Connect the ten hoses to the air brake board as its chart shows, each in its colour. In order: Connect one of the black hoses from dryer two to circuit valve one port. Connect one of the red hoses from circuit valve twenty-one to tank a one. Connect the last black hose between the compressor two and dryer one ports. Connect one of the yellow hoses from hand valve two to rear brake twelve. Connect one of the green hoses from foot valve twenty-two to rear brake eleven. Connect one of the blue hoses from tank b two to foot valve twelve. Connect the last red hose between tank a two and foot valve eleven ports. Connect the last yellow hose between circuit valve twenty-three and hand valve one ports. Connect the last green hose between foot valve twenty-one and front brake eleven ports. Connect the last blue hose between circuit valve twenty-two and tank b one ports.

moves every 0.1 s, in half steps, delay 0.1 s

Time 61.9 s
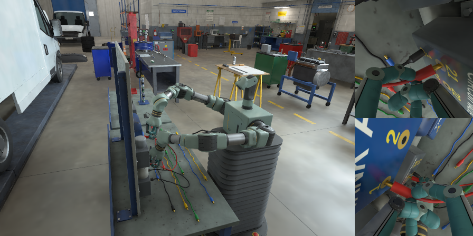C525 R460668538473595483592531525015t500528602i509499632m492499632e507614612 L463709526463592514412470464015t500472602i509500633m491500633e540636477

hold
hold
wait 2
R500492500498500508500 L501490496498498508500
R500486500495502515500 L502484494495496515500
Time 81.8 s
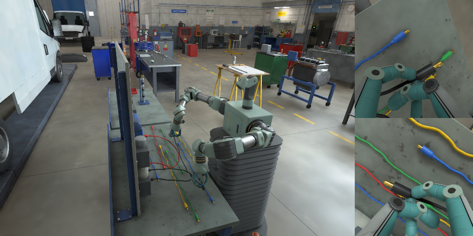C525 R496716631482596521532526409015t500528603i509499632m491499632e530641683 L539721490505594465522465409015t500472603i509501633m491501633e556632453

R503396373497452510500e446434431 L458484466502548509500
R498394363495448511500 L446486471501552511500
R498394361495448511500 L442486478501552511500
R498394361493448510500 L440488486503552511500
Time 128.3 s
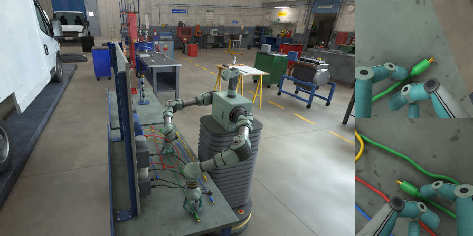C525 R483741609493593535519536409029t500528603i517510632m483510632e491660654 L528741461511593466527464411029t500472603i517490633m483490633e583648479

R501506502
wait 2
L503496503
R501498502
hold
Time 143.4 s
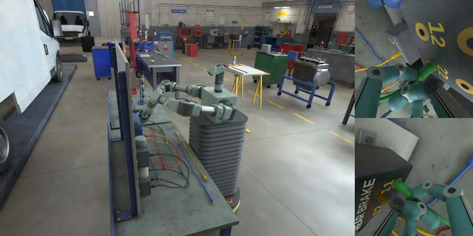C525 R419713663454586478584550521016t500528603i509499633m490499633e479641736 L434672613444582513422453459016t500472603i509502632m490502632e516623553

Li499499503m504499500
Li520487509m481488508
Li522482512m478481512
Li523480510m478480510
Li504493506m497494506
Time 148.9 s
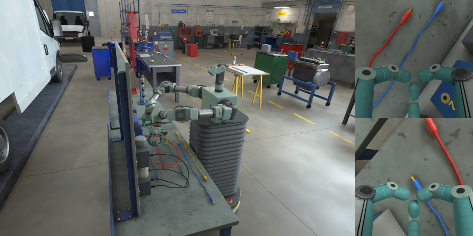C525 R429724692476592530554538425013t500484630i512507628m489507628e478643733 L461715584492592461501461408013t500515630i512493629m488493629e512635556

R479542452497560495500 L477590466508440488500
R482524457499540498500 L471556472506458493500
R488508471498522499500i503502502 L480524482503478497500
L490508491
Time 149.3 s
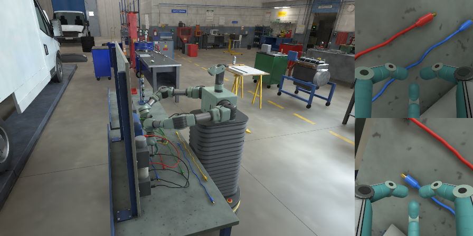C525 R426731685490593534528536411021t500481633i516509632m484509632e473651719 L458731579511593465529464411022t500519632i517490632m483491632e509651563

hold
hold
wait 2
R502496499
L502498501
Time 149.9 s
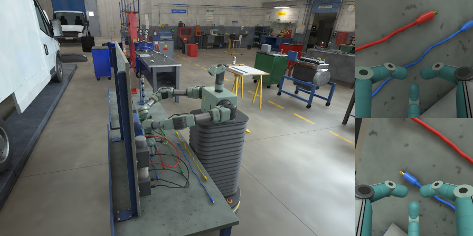C525 R425732684490594534526535410023t500481633i516509633m483509633e473652716 L457732578512593465531463412024t500520633i517490632m483490632e508652565

L500498500
hold
hold
hold
hold
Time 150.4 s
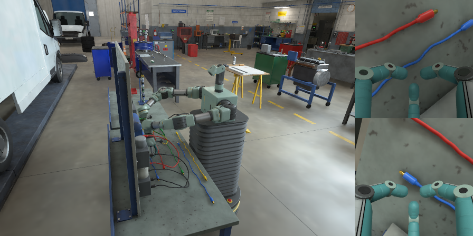C525 R425732684490594534526535410023t500481633i516509633m483509633e473652716 L457732578512593465531463412024t500520633i517490632m483490632e508653565

Lt500486506
Lt500479501
Lt500472488
Lt500469473
Lt500473470
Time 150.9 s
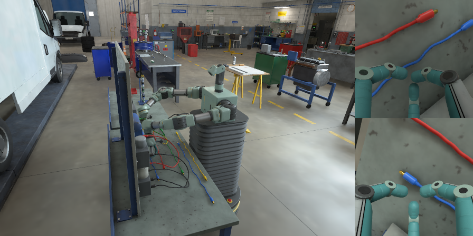C525 R425731684490594534526535410023t500481633i516509633m483509633e473652717 L457732578512593465531463412011t500499632i517490632m483490632e508653565

hold
hold
hold
hold
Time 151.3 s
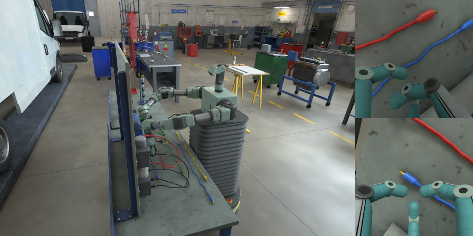C525 R425731684490594534526535410023t500481633i516509633m483509633e473652717 L457732578512593465531463412029t500472603i517490632m483490632e508653565

Rt500513506
Rt500522500
Rt500528488
Rt500531473
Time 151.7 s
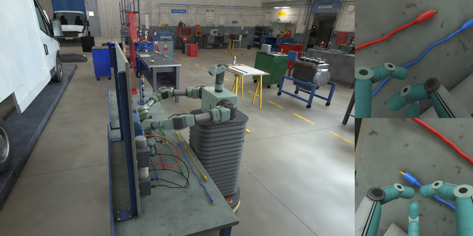C525 R425732684490594534526535410011t500497635i516509633m483509633e473652717 L457732578512593465531463412029t500472602i517490632m483490632e508653565

Rt500526470
hold
hold
hold
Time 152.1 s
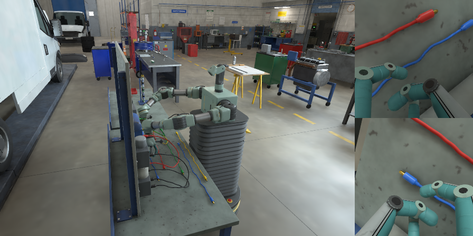C525 R425732684490594534526535410028t500527604i516509633m483509633e473652717 L457732578512593465531463412029t500472602i517490632m483490632e508653565

hold
R500510506
R498526512502500499500
R496544520
R498554520
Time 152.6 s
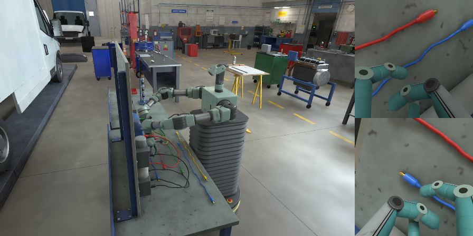C525 R425734685490594534526535410029t500528602i516509633m483509633e473653717 L457732578512593465531463412029t500472602i517490632m483490632e508653565

R499550516
R502536509
R501518502
hold
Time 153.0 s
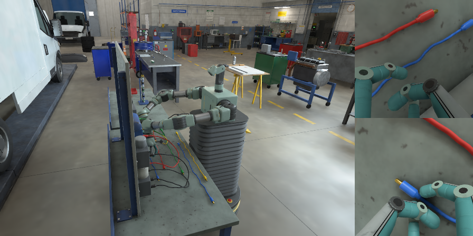C525 R424742688491593535526536410029t500528602i516509633m483509633e474658716 L456732578512593465531463412029t500472602i517490632m483490632e508653565

hold
hold
Ri490494502m510494502
Ri486492498m514492498
Ri484491492m516491493
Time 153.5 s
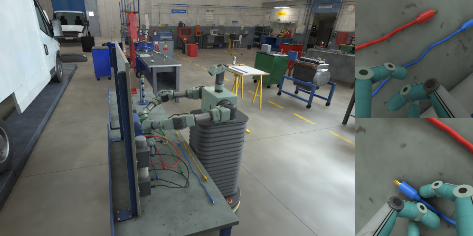C525 R424743688491593535526536410026t500528602i515509634m485508634e474659716 L457732578512593465531463412029t500472602i517490632m483490632e508653565

Ri482490486m518491487
Ri480492483m520493484
Ri481495485m519496486
Ri481498486
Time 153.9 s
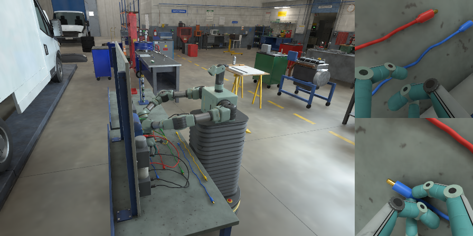C525 R424743688491593535526536410015t500528602i509499633m491499632e474659716 L457732578512593465531463412029t500472602i517490632m483490632e508653565

hold
hold
R501490504
R499484510
R494474527
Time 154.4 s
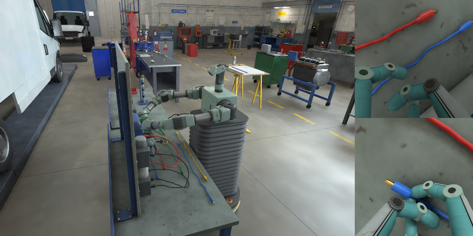C525 R424742688491593535526536410015t500528602i509499632m491499632e474659716 L457732578512593465531463412029t500472602i517490632m483490632e508653565

R490468547
R482464574
R476464593
R470468608
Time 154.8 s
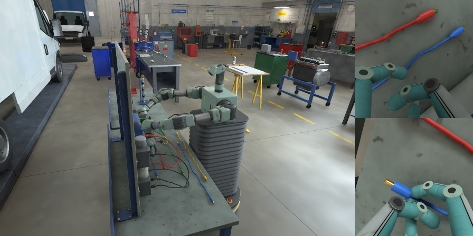C525 R422738696490593535526536410015t500528602i509499632m491499632e474656721 L457732578512593466531464412029t500472602i517490632m483490632e508653565

R468474614
R470480608
R474486594
R481490571
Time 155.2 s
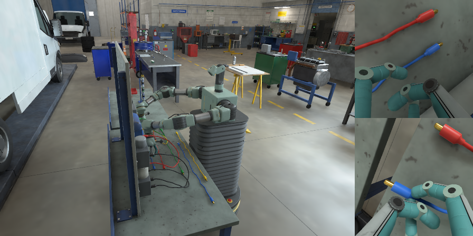C525 R416734714491593534526536410015t500528602i509499632m491499632e477654730 L457732578512593465531463412029t500472602i517490632m483490632e508653565

R487494550
R496496528
R500496513
R503496503501500502500
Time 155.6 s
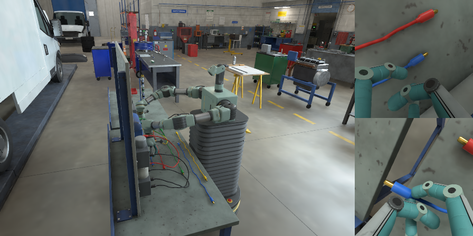C525 R414734722491593534526536410015t500528602i509499632m491499632e478654734 L457732578512593465531463412029t500472602i517490632m483490632e508653565

hold
hold
hold
L506510493502502501500
L510526488502504501500
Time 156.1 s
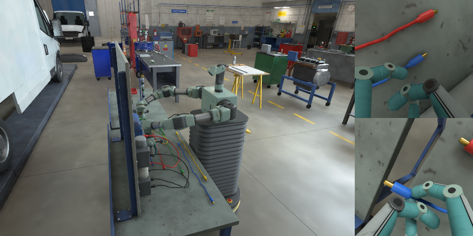C525 R414734722490593535526536411015t500528602i509499632m491499632e478654734 L457732578512593465531463412029t500472602i517490632m483490632e508653565

L513544483502508501500
L516552482502508501500
L513548485
R502496499 L509536490
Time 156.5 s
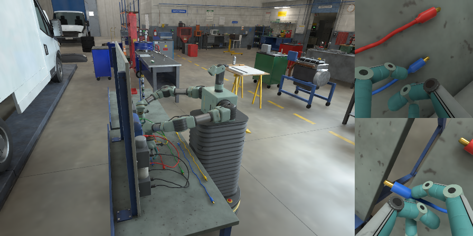C525 R414734722490593535526536411015t500528602i509499632m491499632e478654734 L458737576511593466528464411029t500472602i517490632m483490632e509656563

L505520497499502502500
hold
hold
hold
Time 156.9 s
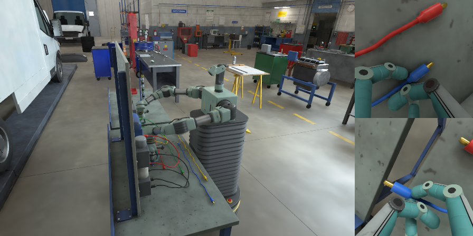C525 R414734722490593535526536411015t500528602i509499632m491499632e478654734 L458742575510593466527464410029t500472602i517490632m483490632e510659563

hold
hold
Li489506502m511506502
Li486508499m514508499
Li484509493m516509493
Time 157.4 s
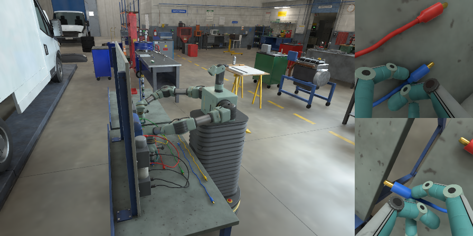C525 R414734722490593535526536411015t500528602i509499632m491499632e478654734 L458743575510593466527464410022t500472602i512493634m487493634e510660563

Li482510487m518510487
Li481508484m519508484
hold
Li481503486m519503486
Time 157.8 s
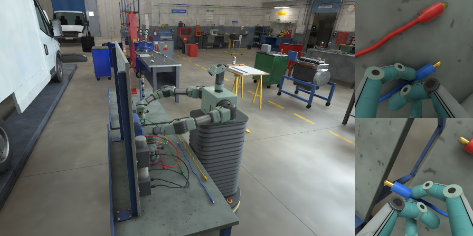C525 R414734722490593535526536411015t500528602i509499632m491499632e478654734 L458742575510593466527465410016t500472602i509501633m491501633e510660563

Li481502487m519502487
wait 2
R502488499 L502486499
R505480497 L504472501
R513470498 L511444505
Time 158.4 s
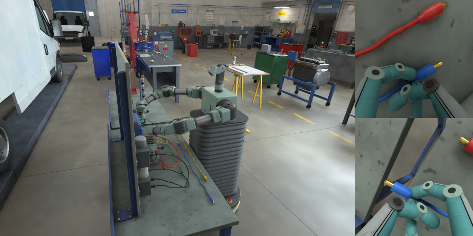C525 R414734722490593535526536411015t500528602i509499632m491499632e478654734 L458742575510593466527464410015t500472602i509501632m491501632e510659563

R529464500 L524424511
R562464510e517470547 L556418521
R596468522e537466578 L593428530
R632472533e555466602 L630446541
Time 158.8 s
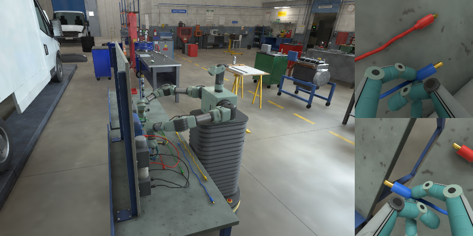C525 R417729722490593535526536411015t500528602i509499632m491499632e480650738 L461733577509594466527465410015t500472602i509501632m491501632e510652559

R656472543 L653458548
R670472545 L668468553
R672472546 L670474553501500498500
R665470535501498498500 L662474551501502498500
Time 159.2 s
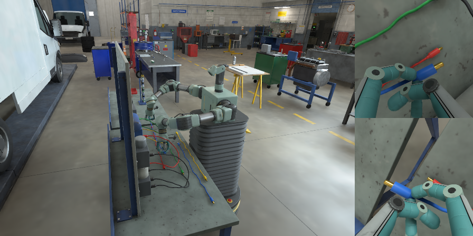C525 R439725728489593535526537411015t500528602i509499632m491499632e491645756 L483725584509593466527465410015t500472602i509501632m491501632e515646550

R651460518499492498500 L643474545500508500500
R617444479498478499500 L600470536501520502500
R583426439498466501500 L554468529501534504500
R543408398497454503500e474456475 L504464520501546504500
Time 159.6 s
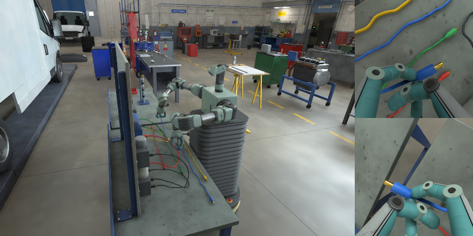C525 R464720732488593534530536411015t500528602i509499632m491499632e505643770 L506721592507593465523465409015t500472602i509501632m491501632e517645547

R517396375497446503500e450442451 L475464513502552507500
R497390363497444503500e437434433 L455462505502556507500
R490388361495444503500e438430423 L447462503503558509500
R484388359495444503500 L444464498503558509500
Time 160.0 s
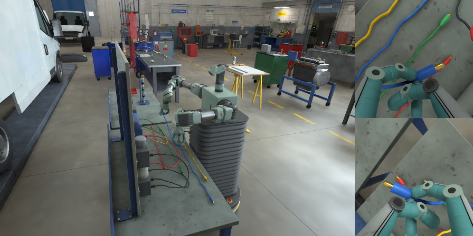C525 R468705715477594527552535422015t500528602i509499632m491499632e499636765 L504716595494594466499466406015t500472602i509501632m491501632e516638549

R479388360493444502500 L440464497503558509500
R474392358493446502500 L440466492505556510500
R472394358493446502500 L436470489506556508500
R468396355494448500500 L433472486506556508500
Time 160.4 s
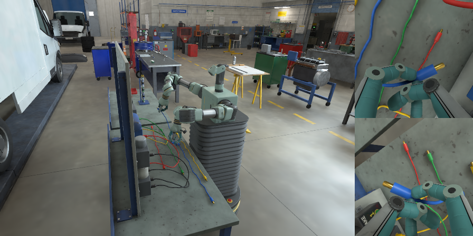C525 R464687692469594516573534441015t500528602i509499632m491499632e491624752 L494710595479594472471467410015t500472602i509501632m491501632e518632546

R469398353494446500500 L432476484506556508500
R468404350494446500500 L429478481508556509500
R468410348493446502500 L430482477508556507500
R469418345493448502500 L426486474508554507500e536506457
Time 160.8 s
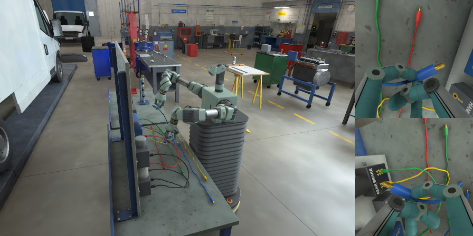C525 R459671668466594503587532464015t500528602i509499632m491499632e485615736 L483706593469593483446468422015t500472602i509501632m491501632e524629540

R471428341494448500500 L427492472508554507500
R474442338492448500500 L424500469509552505500
R475458334492448498500 L424508467509550505500
R479486333492450498500 L426518467507546504500
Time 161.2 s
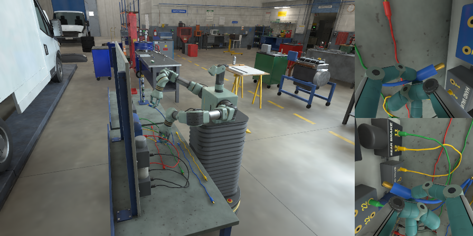C525 R454659642467594491594532489015t500528602i509499632m491499632e481609718 L470705589463593498426470440015t500472602i509501632m491501632e529631533

R483512334494454498500 L430526469507542504500
R484546351494462500500 L439530475506534502500
R482568371496470501500 L447530482504526501500
R480572408496480501500 L461522492
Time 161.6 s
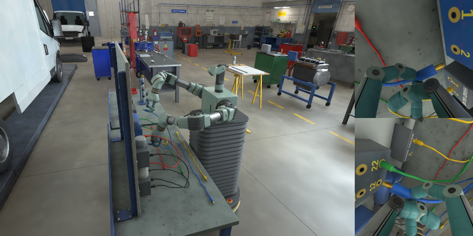C525 R450659615473594480594530514015t500528602i509499632m491499632e478612696 L458709584463592511414471459015t500472602i509501632m491501632e530637531

R482562442498488501500 L475514501501508502500
R487538473498494501500 L488504505
hold
hold
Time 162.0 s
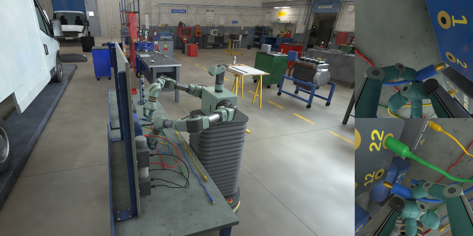C525 R447670602475594476593530522015t500528602i509499632m491499632e476620685 L453713583464592515411471464015t500472602i509501632m491501632e528640532

hold
hold
hold
hold
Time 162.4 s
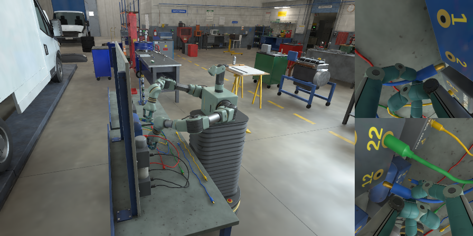C525 R447671602475594476593531522015t500528602i509499632m491499632e476620685 L453713583463592515411470464015t500472602i509501632m491501632e528641532

hold
R503498505 L503498505
hold
hold
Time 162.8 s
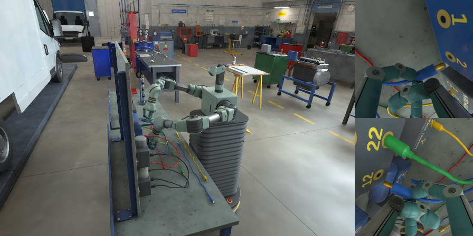C525 R447671602475594476593531522015t500528602i509499632m491499632e476620685 L453713583463592515411470464015t500472602i509501632m491501632e528641532

hold
hold
hold
hold
R488510490 L482506503
